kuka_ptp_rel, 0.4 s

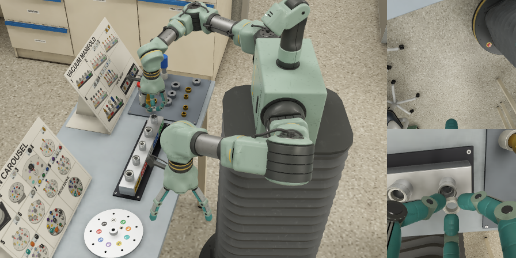R joints 78 52 -87 113 -133 105 -13, 448 -254 973, 0 0 -100, -75 -67 0, 17, tips 0 -16 146, 14 8 146, -15 8 146. L joints -9 126 11 130 -85 80 -72, 327 360 1162, 0 0 -100, 0 -100 0, 142, tips 0 82 147, 71 -41 147, -71 -41 147. Torso joints 456. Base. Camera 297 1178 2190, 0 -73 -68, -100 -1 1

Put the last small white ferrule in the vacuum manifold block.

R: PTP_REL {A1 0.00, A2 -0.22, A3 -0.03, A4 -0.10, A5 -0.04, A6 0.03, A7 0.11}
R: GRIP(1.8)
L: PTP_REL {A1 -0.03, A2 -0.02, A3 -0.03, A4 -0.07, A5 -0.01, A6 0.00, A7 -0.08}
